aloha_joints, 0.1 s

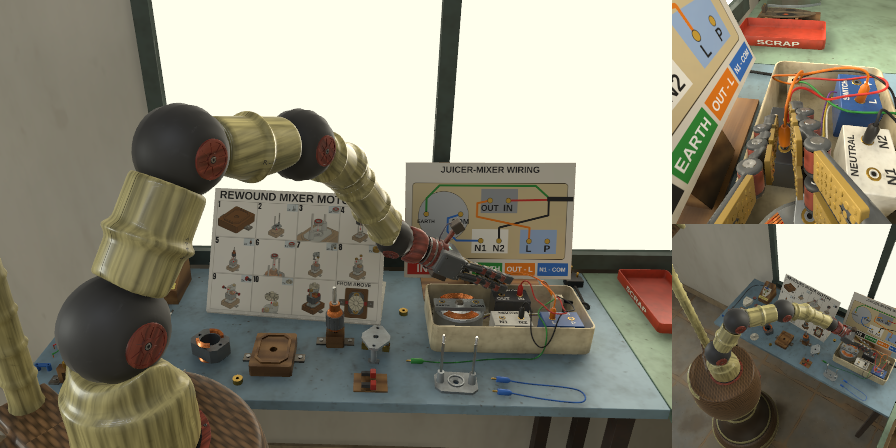R joints -3 36 57 47 -104 43 -46, 861 -144 106, 63 -63 -45, -70 -72 3, 10. Torso joints 261. Base. Camera -227 -553 792, 70 57 -44, 63 -78 -2
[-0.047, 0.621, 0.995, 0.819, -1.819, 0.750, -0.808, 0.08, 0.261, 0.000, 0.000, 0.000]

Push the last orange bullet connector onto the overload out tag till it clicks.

[-0.048, 0.614, 0.997, 0.830, -1.808, 0.738, -0.812, 0.00, 0.260, 0.000, 0.000, 0.000]
